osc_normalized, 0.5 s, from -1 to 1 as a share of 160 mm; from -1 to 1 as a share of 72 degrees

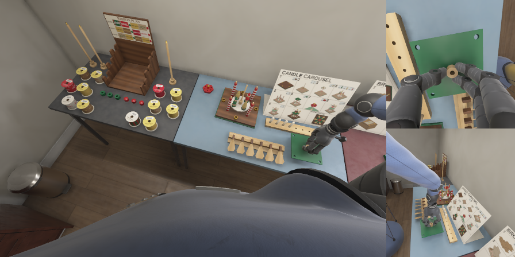R 393 -700 78, -2 1 -100, -82 57 3, 12, tips 0 -18 176, 15 18 178, -15 14 177. Base. Camera 118 -20 929, 48 -5 -88, -12 -99 -1

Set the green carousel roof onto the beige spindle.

[0.429, 0.331, 0.477, 0.001, 0.002, -0.015, 1.00, 0.000, 0.000, 0.000, 0.000, 0.000, 0.000, 0.000, 0.000, 0.000, 0.000, 0.000, 0.000]
